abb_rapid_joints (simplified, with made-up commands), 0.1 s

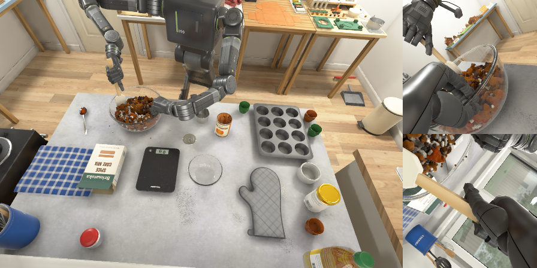R joints 108 58 -118 119 13 -33 -2, 562 -202 248, 94 -24 -24, 18 96 -22, 0, tips 63 98 76, 23 44 58, 5 44 53, -12 42 47, -28 39 44. L joints 52 12 -31 62 93 -92 -74, 497 17 103, -11 -40 -91, 23 88 -42, 0, tips 17 -39 123, 21 -54 125, 4 -49 125, -12 -46 122, -27 -51 109. Torso joints 383. Base. Camera 1067 416 865, -55 -17 -82, -35 94 4
T_ROB_R: MoveAbsJ [108.1,57.9,-118.0,119.2,13.0,-33.2,-2.4], v10, fine, tool0;
T_ROB_R: g_MoveTo 0.0;
T_ROB_R: Set_thumb [63.3,98.1,76.5];
T_ROB_R: Set_index [22.5,44.1,57.9];
T_ROB_R: Set_middle [5.5,44.5,53.2];
T_ROB_R: Set_ring [-12.4,41.7,46.5];
T_ROB_R: Set_little [-28.4,38.8,43.9];
T_ROB_L: MoveAbsJ [51.8,11.9,-31.0,62.0,93.3,-91.7,-74.3], v10, fine, tool0;
T_ROB_L: g_MoveTo 0.0;
T_ROB_L: Set_thumb [16.7,-39.1,123.4];
T_ROB_L: Set_index [20.5,-53.9,125.4];
T_ROB_L: Set_middle [4.4,-49.1,125.2];
T_ROB_L: Set_ring [-12.4,-46.0,121.8];
T_ROB_L: Set_little [-26.8,-51.5,108.7];
Set_torso [383.1];
Set_base [0.0,0.0,0.0];

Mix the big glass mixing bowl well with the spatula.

T_ROB_R: MoveAbsJ [98.7,57.8,-113.3,118.3,3.7,-33.5,4.0], v400, fine, tool0;
T_ROB_R: Set_thumb [64.3,95.2,79.4];
T_ROB_R: Set_index [23.3,45.1,56.5];
T_ROB_R: Set_middle [5.5,46.7,53.2];
T_ROB_R: Set_ring [-12.5,43.2,46.7];
T_ROB_R: Set_little [-28.5,39.6,42.7];
T_ROB_L: MoveAbsJ [51.9,11.9,-31.0,62.0,93.4,-91.7,-74.4], v20, fine, tool0;
T_ROB_L: Set_thumb [12.5,-73.0,104.7];
T_ROB_L: Set_index [19.2,-32.6,114.8];
T_ROB_L: Set_middle [5.0,-37.0,117.4];
T_ROB_L: Set_ring [-11.7,-43.1,120.4];
T_ROB_L: Set_little [-26.7,-51.4,108.6];
